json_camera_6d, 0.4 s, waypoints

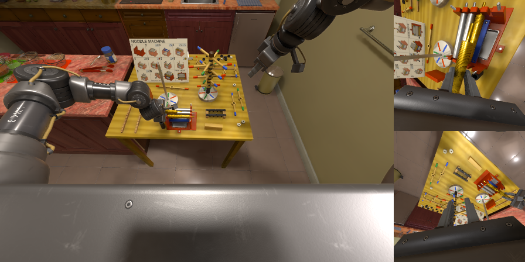R 221 -230 505, -18 16 97, -71 67 -24, 26. L -183 -111 747, 2 -11 99, -2 99 11, 23. Base. Head 0 60. Camera 753, 0 -50 -87
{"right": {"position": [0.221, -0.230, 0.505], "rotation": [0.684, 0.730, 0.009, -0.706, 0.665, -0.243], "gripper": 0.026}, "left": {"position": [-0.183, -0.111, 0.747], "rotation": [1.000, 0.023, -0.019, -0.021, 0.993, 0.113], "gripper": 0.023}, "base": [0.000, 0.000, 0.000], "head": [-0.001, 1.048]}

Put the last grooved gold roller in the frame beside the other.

{"right": {"position": [0.221, -0.230, 0.505], "rotation": [0.684, 0.730, 0.010, -0.706, 0.665, -0.243], "gripper": 0.026}, "left": {"position": [-0.118, -0.098, 0.770], "rotation": [1.000, 0.022, -0.018, -0.016, 0.964, 0.267], "gripper": 0.000}, "base": [0.000, 0.000, 0.000], "head": [0.001, 1.048]}
